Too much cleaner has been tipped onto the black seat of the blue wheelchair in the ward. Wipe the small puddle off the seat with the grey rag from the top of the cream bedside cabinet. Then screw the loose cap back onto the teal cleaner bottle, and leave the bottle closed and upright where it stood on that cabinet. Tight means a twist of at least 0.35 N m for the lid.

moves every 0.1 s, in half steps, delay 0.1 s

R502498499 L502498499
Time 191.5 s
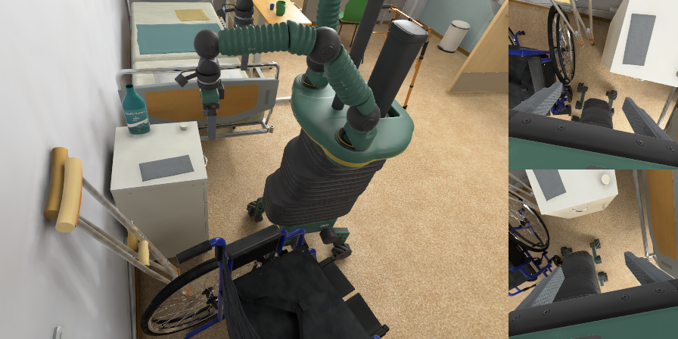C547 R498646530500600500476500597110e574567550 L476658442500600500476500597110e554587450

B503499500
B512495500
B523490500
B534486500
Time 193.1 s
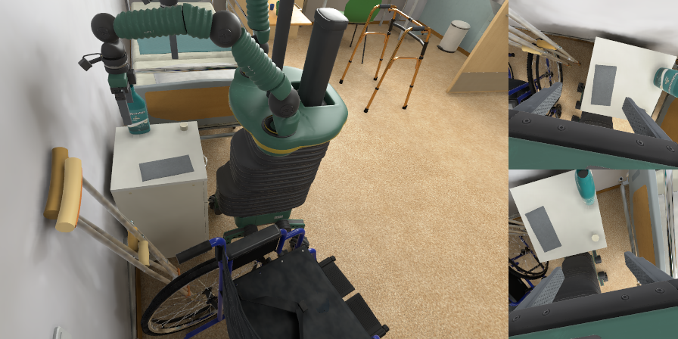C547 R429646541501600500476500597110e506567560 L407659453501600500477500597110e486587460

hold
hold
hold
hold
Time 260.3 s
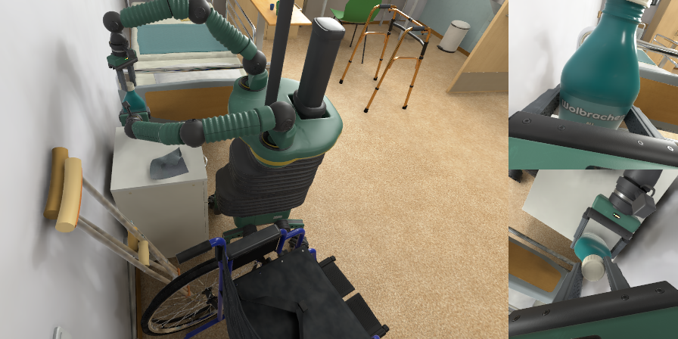C547 R380689533500600500451500413038e455610556 L378722539472534590595500530097e463669446

R502500499
R502500499
hold
R502500499500506500500
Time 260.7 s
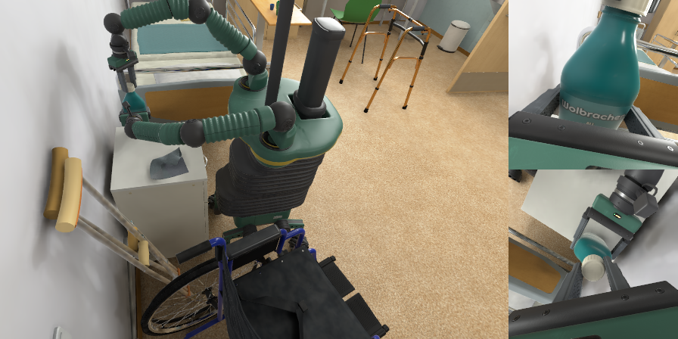C547 R380690533500600500451500413038e455610556 L378722539472534590595500530096e463670446

R502500499500530500500
R502500499500560500500
R502500499502586499500
R502500499500602500500
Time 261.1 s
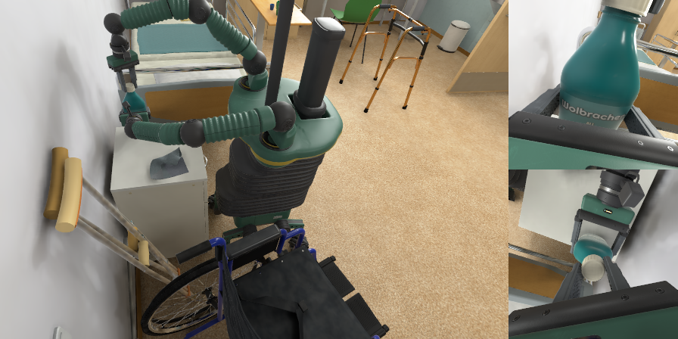C547 R380690533500600500428500431038e455610555 L378722539472534590595500530096e463670446

R502500499500608500500
R502500499500608500500
R502500499500608500500
R502500499500608500500
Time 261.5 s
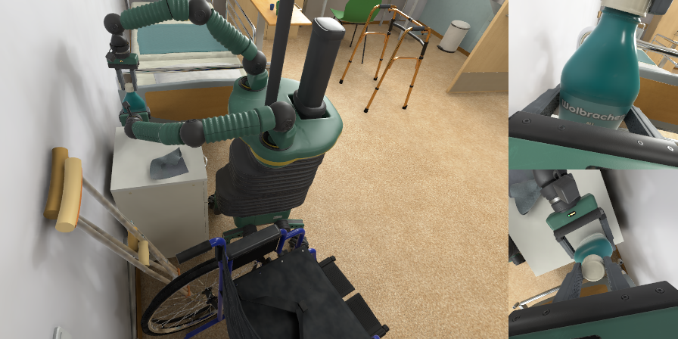C547 R380690533499600500401499512038e456609550 L378722539472534590595500530096e463669446

R502500499500606500500
R502500499500606500500
R502500499500608500500
R502500499500608500500
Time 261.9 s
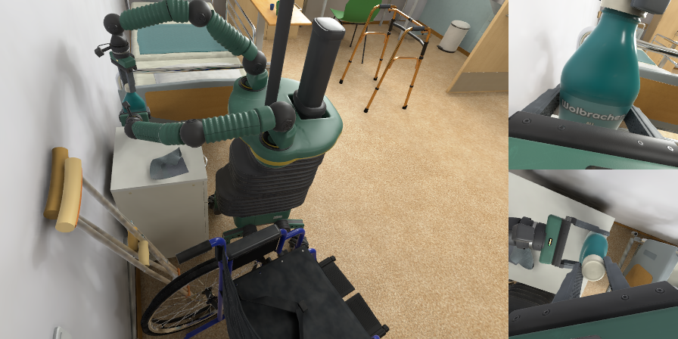C547 R380690533500600500439500579038e457610547 L378722539472534590595500530096e463669446

R502500499500606500500
R502500499500606500500
R502500499498608501500
R502500499498608501500
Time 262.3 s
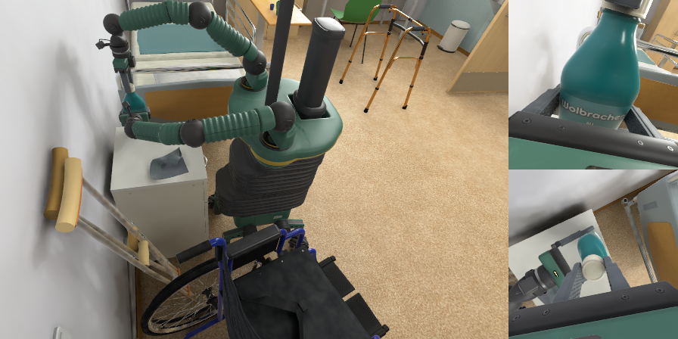C547 R380690533500600500503500600038e457610544 L378722539472534590595500530096e463669446

R502500499500608500500
R502500499500606500500
R502500499501606502500e502510477
R502500499501608502500
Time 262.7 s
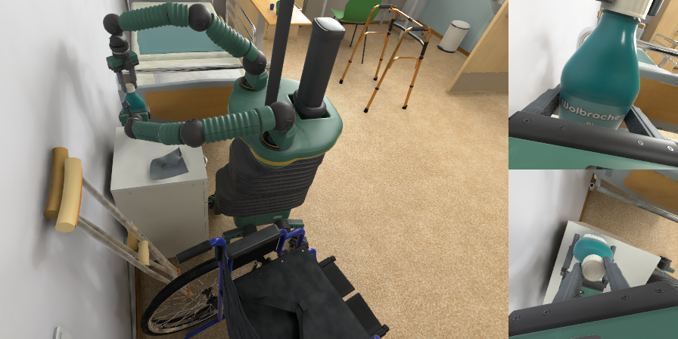C547 R380690533500600500573500568038e458611541 L378722539472534590595500530096e463669446

R502500499500608500500
R502500499501608502500
R502500499501606502500
R502500499501602502500
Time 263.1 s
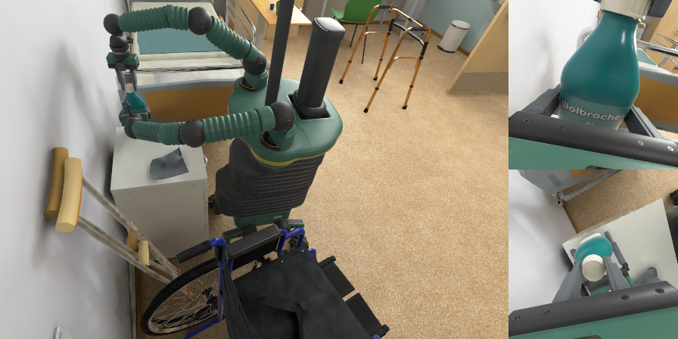C547 R380690533500600500599500486038e458613536 L378722539472534590595500530096e463669446

R502500499501584502500
R502500499501560502500
R500500500501534502500
hold
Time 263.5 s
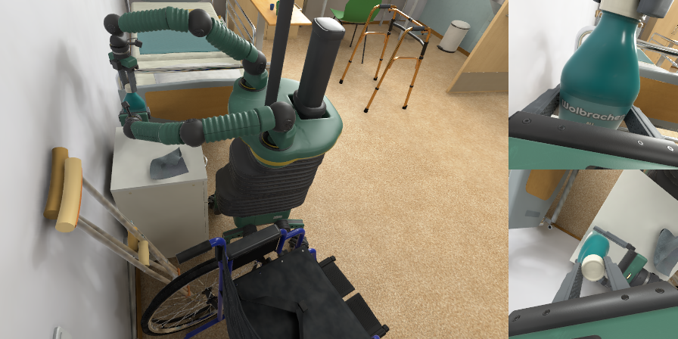C547 R381690533500600500584500446039e459613535 L379722539474534590596500528097e463670447

hold
R500500500500506500536 L500496500500494500513
hold
hold
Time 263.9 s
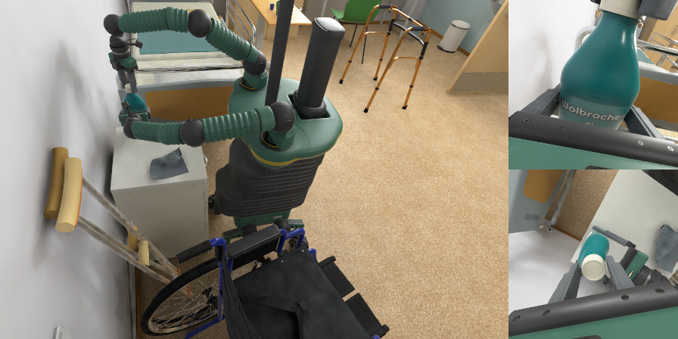C547 R380691533500600500583500444061e458614534 L379722539473534590596500529110e463669446

L502496499500498500500
hold
hold
R502492499 L503496495
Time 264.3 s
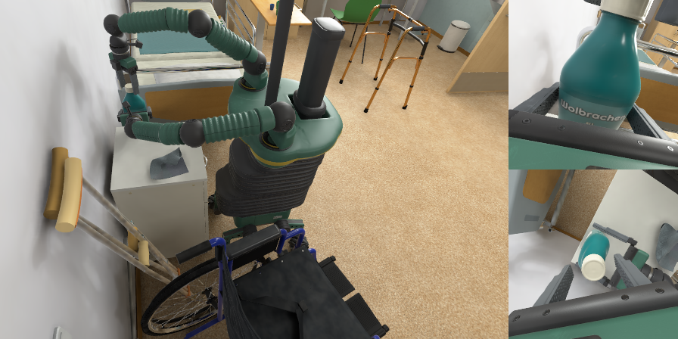C547 R380691533500600500582500443075e459614534 L379722539472534590595500530110e463669445

R504470499 L509488474
R507442502 L519476449
R526424505 L526468424
R546422508 L530464415
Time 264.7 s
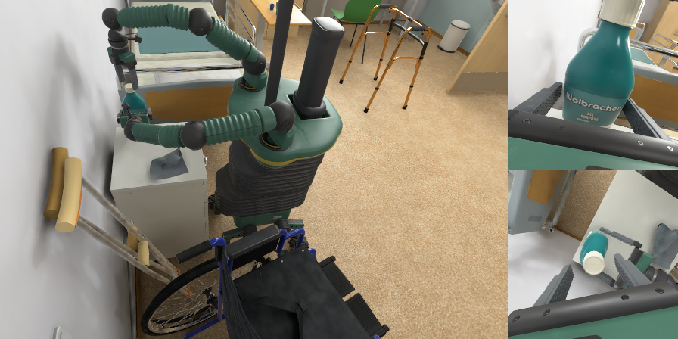C547 R382681534500600500582500443075e461610536 L381718530471534590595500530110e466665436

R555438509 L528466423
R551460510 L523472441
R531480508 L512484468
hold
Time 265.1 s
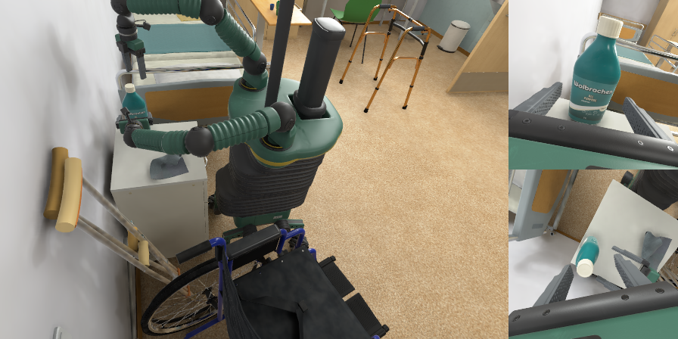C547 R391672535499600500582501443075e469602537 L385713517471534590595500530110e470661426

hold
hold
R504498501
hold
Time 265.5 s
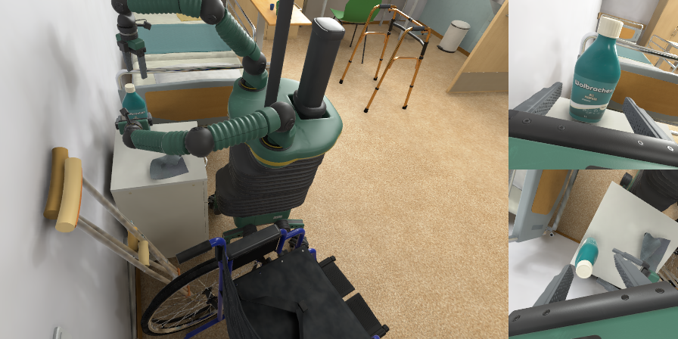C547 R391672535500600500582500443075e470602537 L385713517472534590595500530110e471661426

hold
L502496501
hold
hold
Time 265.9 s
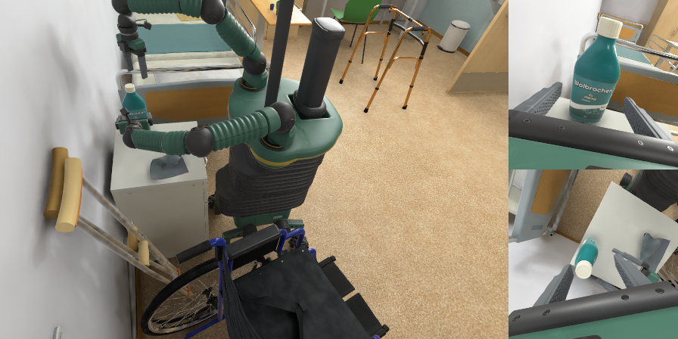C547 R391672535500600500582500443075e470602537 L385713517472534590595500530110e471661426

hold
hold
hold
hold
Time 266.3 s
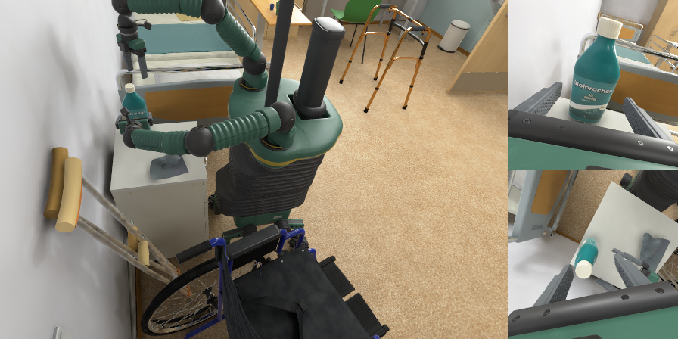C547 R391672535500600500582500443075e470602537 L385713517472534590595500530110e471660426

hold
hold
hold
hold
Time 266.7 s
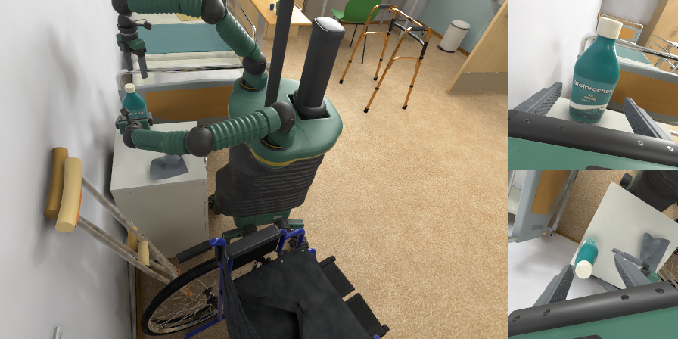C547 R391672535500600500582500443075e470602537 L385713517472534590595500530110e471660426

hold
hold
hold
hold
